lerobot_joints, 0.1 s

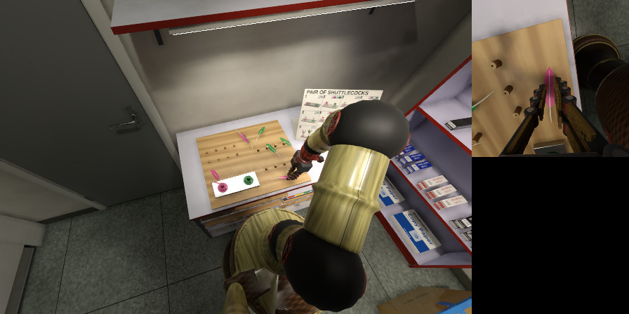R joints 45 -15 70 95 9 32 -127, 317 -251 46, 2 9 -100, -97 26 0, 14. Torso joints 241. Camera 38 164 898, 49 -19 -85, -35 -94 0
{"j1.pos": 44.6, "j2.pos": -14.6, "j3.pos": 69.7, "j4.pos": 95.3, "j5.pos": 8.8, "j6.pos": 32.4, "j7.pos": -127.2, "grip.pos": 11, "t1.pos": 241.3}

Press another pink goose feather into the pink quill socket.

{"j1.pos": 45.2, "j2.pos": -13.9, "j3.pos": 70.1, "j4.pos": 94.7, "j5.pos": 11.2, "j6.pos": 33.0, "j7.pos": -129.9, "grip.pos": 11, "t1.pos": 241.3}
